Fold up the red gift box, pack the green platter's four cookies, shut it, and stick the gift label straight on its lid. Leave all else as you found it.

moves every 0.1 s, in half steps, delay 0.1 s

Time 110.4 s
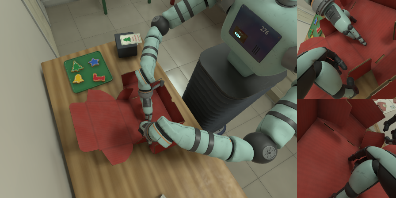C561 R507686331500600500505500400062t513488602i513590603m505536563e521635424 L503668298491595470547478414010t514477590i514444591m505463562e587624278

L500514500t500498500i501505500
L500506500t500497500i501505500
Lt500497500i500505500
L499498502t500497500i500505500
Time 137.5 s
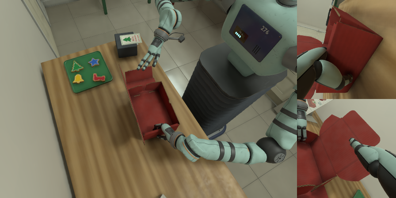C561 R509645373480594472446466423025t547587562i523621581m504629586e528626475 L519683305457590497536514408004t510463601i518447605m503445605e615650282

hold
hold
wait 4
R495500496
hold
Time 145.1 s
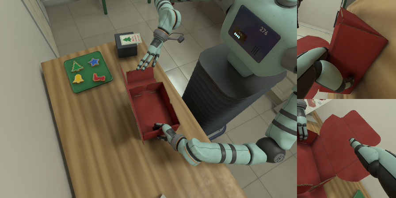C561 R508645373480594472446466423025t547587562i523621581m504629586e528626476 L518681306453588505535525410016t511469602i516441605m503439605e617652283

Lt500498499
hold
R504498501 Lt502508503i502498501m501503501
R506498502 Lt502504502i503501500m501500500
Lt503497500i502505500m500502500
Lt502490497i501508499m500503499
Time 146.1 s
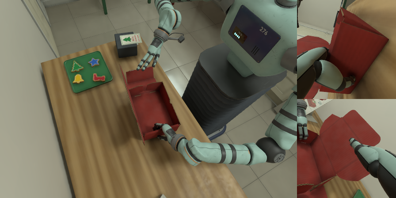C561 R509645373480594472446466423025t547587562i523621581m504629586e529626476 L518681306453588505535525410013t513468602i518444604m504441604e617652283

Lt500495498i500504499m500502500
Lt501493498i500505499
Lt501492498i500506499m500503500
hold
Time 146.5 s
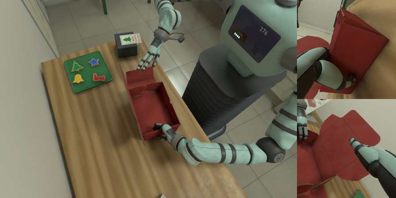C561 R509645373480594472446466423025t547587562i523621581m504629586e529626476 L518681306453588505535525410011t513468603i518445604m504442604e617652283

L502500501t500494498m500503499
L502502501t500494498i500505499m500504499
L502504501498500499500
L502504501
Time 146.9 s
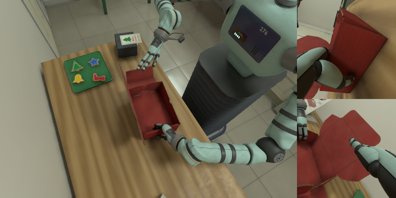C561 R509645373480594472446466423025t547587562i523621581m504629586e529626476 L518682306453588505535525410007t513466603i518447604m504444604e617652283

L503506500497500500500t501494498
L501506498496500499500
L501508498
L503510500497500497500i499505498
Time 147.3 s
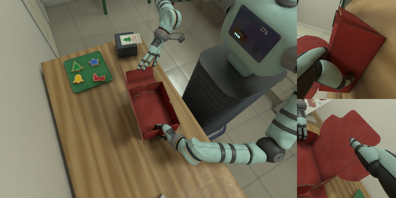C561 R509645373480594472446466423025t547587562i523621581m504629586e529626476 L518682306453588504536523409006t512465602i518448604m504445604e617652283

L501512498496500499500m500503499
L501514498494500498500
L501516498494500498500
L503518497493500499500
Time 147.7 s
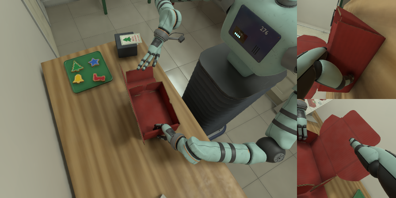C561 R509645373480594472446466423025t547587562i523621581m504629586e529626476 L518682306454589502536521409005t512465602i517448604m503445604e616651282

L503520497491500498500
L503524497491500498500
L503526497491500498500
L500528497488500498500
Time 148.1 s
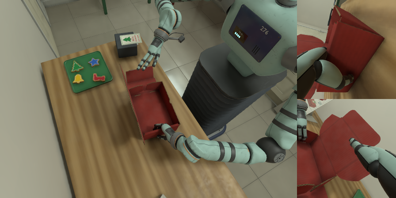C561 R509645373480594472446466423025t547587562i523621581m504629586e529626476 L519683306456590499536517408005t511464602i517447604m503445604e616651282

Lt502495499i500505499
hold
hold
hold
hold
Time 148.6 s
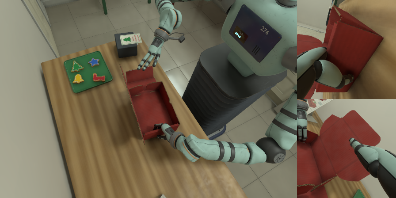C561 R509645373480594472446466423025t547587562i523621581m504629586e529626476 L519683305457590497536514408005t511463602i517446605m503444604e615650282

hold
R497498497
R494498498
hold
R497498497
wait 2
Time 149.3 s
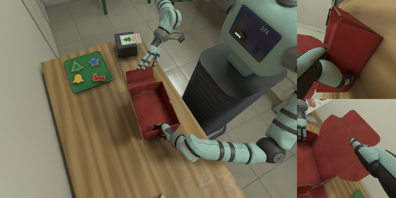C561 R509645373480594472446466423025t547587562i523621581m504629586e528626476 L519683305457590497536514408005t511463602i517446605m503444604e615650282

L501530498
R497500497 L501534498
hold
L500534497492498501500
hold
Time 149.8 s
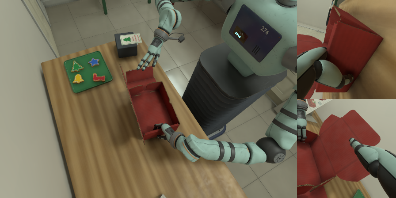C561 R509645373480594472446466423025t547587562i523621581m504629586e528626476 L519683305458591498536514408005t511463602i517446605m503444604e615650282

hold
L500526497496498505500t501498499i500503499m500502500
L498518499501498506500t500501500i500501500m500501500
L498510499502498507500i500499500m500499500
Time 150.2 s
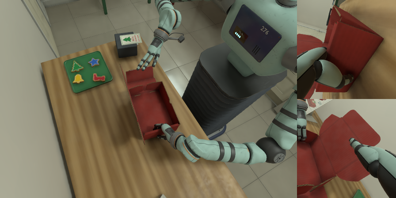C561 R509645373480594472446466423025t547587562i523621581m504629586e528626476 L519683306457591499536516408006t511464602i517446605m503444605e615650282

L500502500507500508500t500501500i500498500m500498500
L500494500507500508500t500502500i500497500m500497500
L500488500507498508500t500502500i500497500m500497500
Lt500502500i500497500m500497500
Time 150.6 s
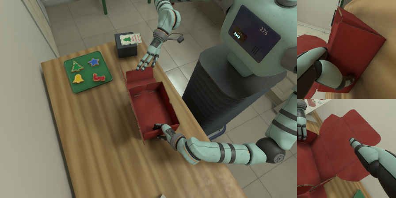C561 R508645372481594472446466423025t547587562i523621581m504629586e528626476 L518682306454589504536522409012t511467603i517443605m503441605e616651282

Li500498500
L503496500m500499499
Lt501500499
L502496501
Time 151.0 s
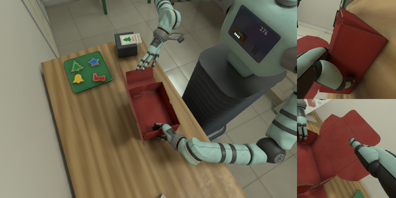C561 R508645373480594472446466423025t547587562i523621581m504629586e528626476 L518681306453588504536524410017t511470603i517440605m503438605e617652282

Lt500499499
Lt500498499m500501500
Lt502506502i500499500m500500501
R504498501 L503498500m500503501
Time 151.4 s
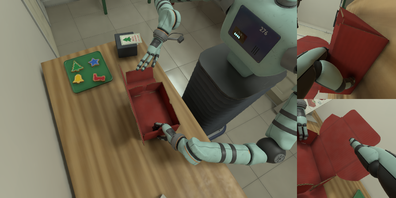C561 R508645372480594472446466423025t547587562i523621581m504629586e528626476 L518681306453588504536524410018t511470603i517440605m503438604e617652282

R507498503 Lm500504501
Lt501499500i500502500m501500500
Lt500494498i500504499m500500499
hold
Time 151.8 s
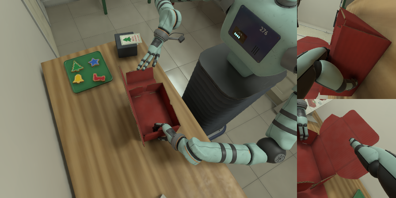C561 R509645373480594472446466423025t547587562i523621581m504629586e529626476 L518681306453588504536524410023t513475604i517440605m504439605e617652282

Lt500495499m500501500
Lt500495499i500504500m500501500
Lt501493498i500505499m500502499
Lt501495498m500502499
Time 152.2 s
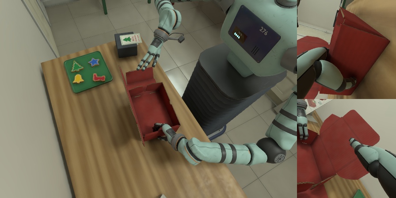C561 R509645373480594472446466423025t547587562i523621581m504629586e529626476 L518681306453588504536524410018t513472604i517442605m503440605e617652282

Lt500497500i500502500m500501500
Lt500500501
hold
R503496500 L500498500503502500500t501490496i500508498m500503499
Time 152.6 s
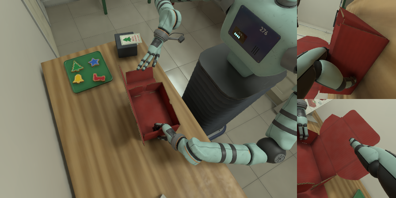C561 R509645373480594472446466423025t547587562i523621581m504629586e529626476 L518681306453588504536524410017t513471604i517443605m503440605e617652282

L501498498t503478490i500515495m500507498
R503496500 Lt504472485i500519493m500510497
Lt503477488
R503496500 Lt503478488i499516493m500509497
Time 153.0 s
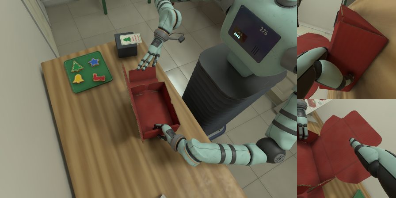C561 R509645373480594472446466423025t547587562i523621581m504629586e529626476 L518681305453588506535525410004t513464601i518449604m503444604e617652282

Li498516493
Lt503477488i498517493m501509497
Lm501510497
hold
hold
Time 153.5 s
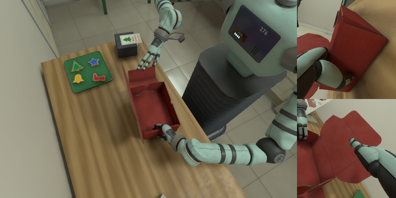C561 R509645373480594472446466423025t547587562i523621581m504629586e529626476 L518681305453588506535525410004t513464602i518449604m504445604e617652282

hold
L502498501t504478488m500509496
L502502501t503480490i499514494m500508496
L503504500t503482492i499513495m500508497
R503498500499500502500 L503502500497500500500t503484493i499512496m500507497
L503504500t503485493
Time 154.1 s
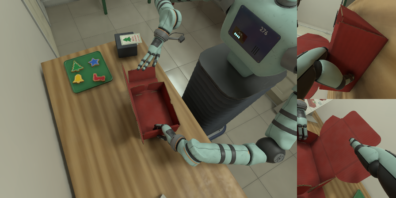C561 R509645373480594472446466423025t547587562i523621581m504629586e529626476 L518682305453588506535525410004t513464602i518449604m504445604e617652282

L503508500497500497500t503486494i499511496
L503510500497500497500m500507497
L501512498496500499500
R500498500 L501514498494500498500t503487495
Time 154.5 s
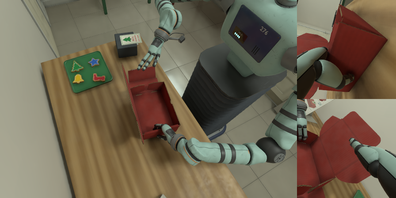C561 R509645373480594472446465424025t547587562i523621581m504629586e529627476 L518682306454588504535523409004t513464602i518449604m504445604e617651282

L503516497494500498500
L503520497493500497500
L503522497493500497500t503486494i500510497m500505499
L503524497491500498500
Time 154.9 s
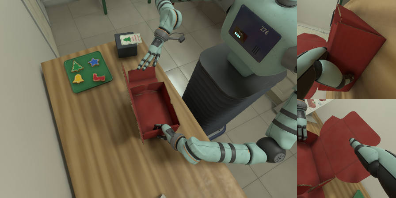C561 R509645373480594472446465424025t547587562i523621581m504629586e529626476 L518682305455589501536519409004t512463602i517448604m504445604e616651282

L503526497490498497500
L501528498490498497500
L500530497490500497500
hold
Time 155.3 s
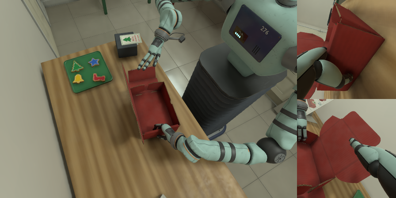C561 R509645373480594472446465424025t547587562i523621581m504629586e529627476 L519683305456590498536516408004t511462602i518447605m503444605e615650281

hold
hold
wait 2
R495498496
R493498497
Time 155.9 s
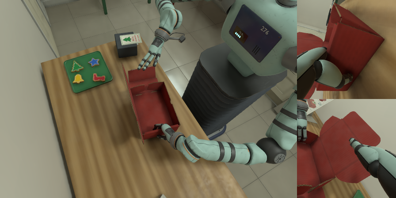C561 R509645373480594472446465424025t547587562i523621581m504629586e529627476 L519683305457590498536515408004t511462602i518446605m503443605e615650281

hold
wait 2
Rt501499502i498496504m500498503
Rt501491507i493476520m499479515
Rt496479511i491448526m500434515
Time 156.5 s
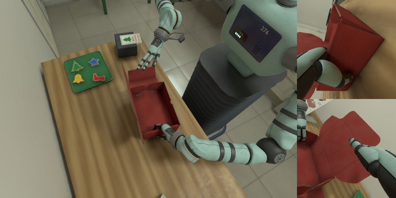C561 R509645373480594472446465424025t547587563i522620582m504629586e529626476 L519683305457590498536515408004t511462602i518446605m503443605e615650281

Rt487468509i495431517m501414485
Rt476461500i499444505m502433461
Rt478468497i500469497m502470461
Rt483479495i500489497
